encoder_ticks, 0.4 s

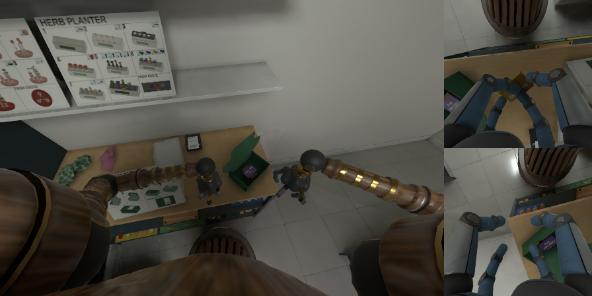R joints 80 73 -119 137 57 -84 18, 407 -301 211, 0 0 -100, 71 71 0, 80, tips 0 -50 179, 50 0 179, 0 50 179, -50 0 179. L joints 60 48 -121 128 39 -96 41, 393 96 126, 1 0 -100, -81 59 -1, 71, tips 0 37 179, 8 0 164, 0 -54 181, -7 0 163. Torso joints 612. Base. Head 5 55. Camera 107 5 966, 57 5 -82, 9 -100 0
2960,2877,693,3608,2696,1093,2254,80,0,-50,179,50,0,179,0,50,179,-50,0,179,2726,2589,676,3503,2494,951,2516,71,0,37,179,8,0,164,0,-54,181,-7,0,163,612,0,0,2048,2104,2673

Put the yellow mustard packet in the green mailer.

2961,2877,693,3608,2695,1093,2254,79,0,-50,178,50,0,179,0,50,179,-50,0,179,2541,2500,778,3435,2474,888,2540,56,0,31,177,3,0,160,0,-48,180,-2,0,160,612,0,0,2048,2104,2673
